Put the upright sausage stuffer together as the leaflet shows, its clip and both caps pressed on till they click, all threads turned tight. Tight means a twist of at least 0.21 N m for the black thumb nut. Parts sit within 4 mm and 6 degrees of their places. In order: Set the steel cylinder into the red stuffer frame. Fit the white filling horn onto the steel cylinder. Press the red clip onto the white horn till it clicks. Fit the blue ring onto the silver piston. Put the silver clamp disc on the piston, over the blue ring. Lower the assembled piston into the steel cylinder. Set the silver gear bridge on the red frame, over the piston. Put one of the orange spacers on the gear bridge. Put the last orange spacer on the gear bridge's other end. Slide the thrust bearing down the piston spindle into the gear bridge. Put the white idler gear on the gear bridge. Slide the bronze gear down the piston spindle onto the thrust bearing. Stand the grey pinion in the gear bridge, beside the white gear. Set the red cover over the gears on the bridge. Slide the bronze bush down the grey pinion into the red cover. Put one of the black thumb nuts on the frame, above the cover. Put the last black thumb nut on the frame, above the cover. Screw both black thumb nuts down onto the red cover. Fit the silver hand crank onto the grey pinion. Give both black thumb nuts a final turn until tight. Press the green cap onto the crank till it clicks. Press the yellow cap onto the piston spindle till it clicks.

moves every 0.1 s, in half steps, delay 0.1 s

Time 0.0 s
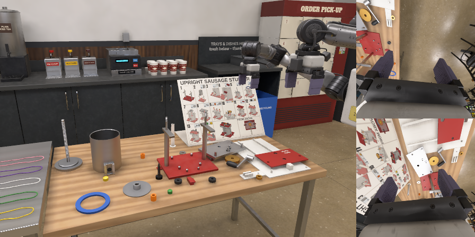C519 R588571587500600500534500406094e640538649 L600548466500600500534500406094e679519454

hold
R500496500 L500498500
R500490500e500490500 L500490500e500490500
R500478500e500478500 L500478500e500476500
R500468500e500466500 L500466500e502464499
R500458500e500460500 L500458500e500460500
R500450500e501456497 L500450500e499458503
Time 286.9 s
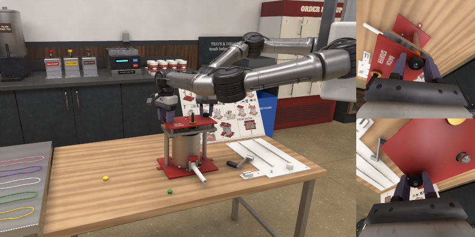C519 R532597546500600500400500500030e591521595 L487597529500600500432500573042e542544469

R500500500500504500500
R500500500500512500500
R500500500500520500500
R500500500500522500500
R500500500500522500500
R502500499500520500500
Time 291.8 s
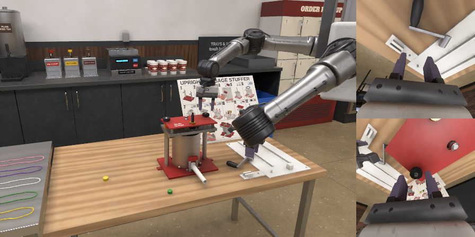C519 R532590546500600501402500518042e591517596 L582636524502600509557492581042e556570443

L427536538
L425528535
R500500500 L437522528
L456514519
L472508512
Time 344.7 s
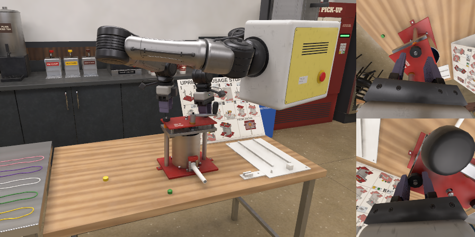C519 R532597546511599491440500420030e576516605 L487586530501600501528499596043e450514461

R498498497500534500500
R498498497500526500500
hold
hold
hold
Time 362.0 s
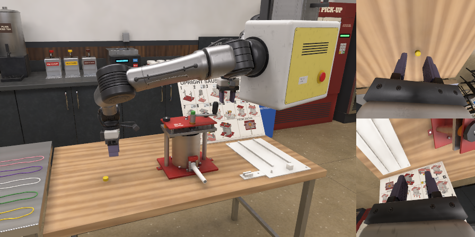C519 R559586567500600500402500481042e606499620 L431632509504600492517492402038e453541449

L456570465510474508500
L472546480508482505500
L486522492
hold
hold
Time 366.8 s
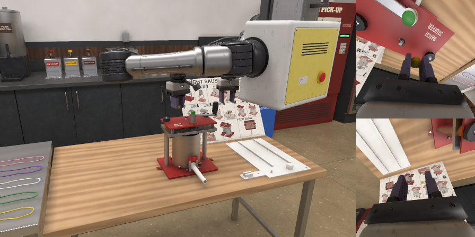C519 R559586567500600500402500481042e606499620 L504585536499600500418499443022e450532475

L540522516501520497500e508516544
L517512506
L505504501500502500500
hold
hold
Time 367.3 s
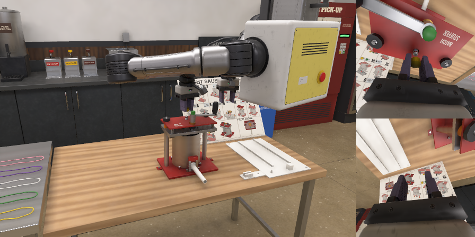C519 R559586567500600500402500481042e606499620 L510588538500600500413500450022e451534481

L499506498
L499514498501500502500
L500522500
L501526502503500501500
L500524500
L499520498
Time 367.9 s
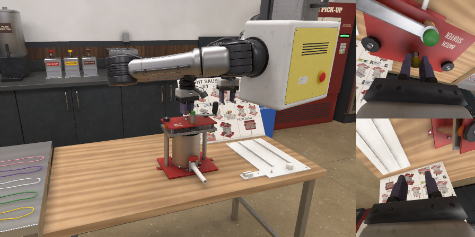C519 R559586567500600500402500481042e606499620 L510593538499600501413500450022e452537481

L500518500
L500516500
L500516500
L500512500
L499514498
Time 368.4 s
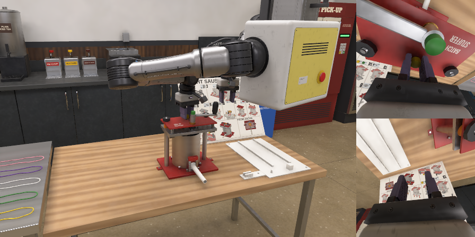C519 R559586567500600500402500481042e606499620 L510597538500600502413500450022e452539481

hold
L499516498
hold
hold
L502500499
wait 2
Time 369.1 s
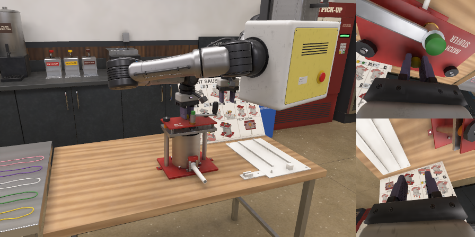C519 R559587567500600500402500481042e606499620 L510597538499600501413500450022e452539481

hold
L500500500502500499510
L500500500502500499508
hold
hold
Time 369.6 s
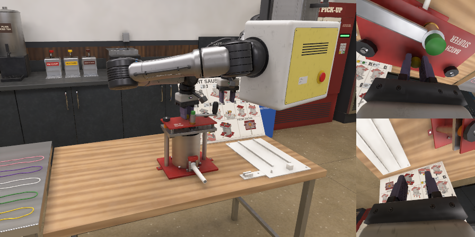C519 R559586567500600500402500481042e606499620 L510597538500600502413501450022e452539481

hold
hold
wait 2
L499498498498500501500
L499490498
L500464500
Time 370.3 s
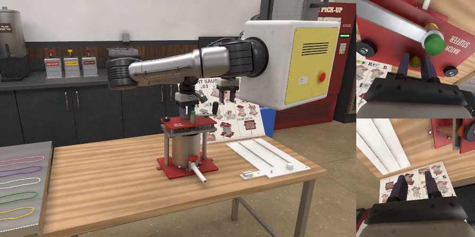C519 R559586567500600500402500481042e606499620 L510596538500600501413500450030e452538481

L498436501500500500540
L498416501
L500406500
L500404500e496442500
L500408500500502500500
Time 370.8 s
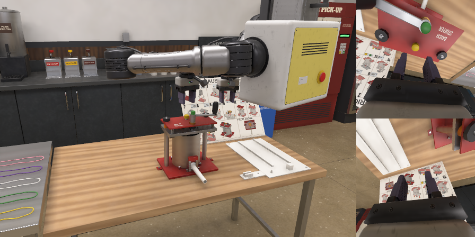C519 R559586567500600500402500481042e606499620 L510577538499600501413500450044e451530481

L500428500
L500456500500500500500
L501480502
L501494502
hold
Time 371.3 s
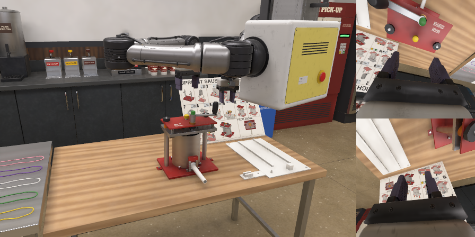C519 R559587567500600500402500481042e606499620 L510563538499600502413500451070e451521481

hold
hold
hold
hold
hold
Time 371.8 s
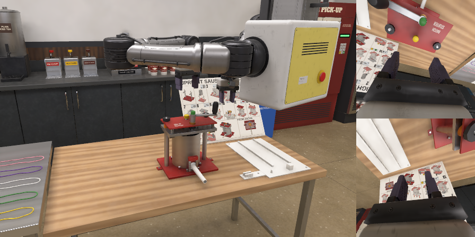C519 R559586567500600500402500481042e606499620 L510563538499600502413500451070e451521481

hold
hold
hold
hold
hold
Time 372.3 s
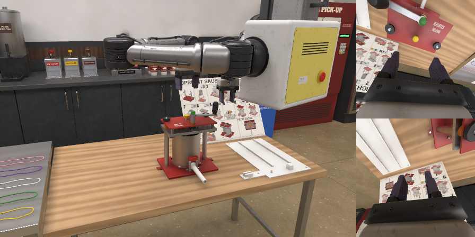C519 R559586567500600500402500481042e606499620 L510564538499600502413500451070e451521481

done
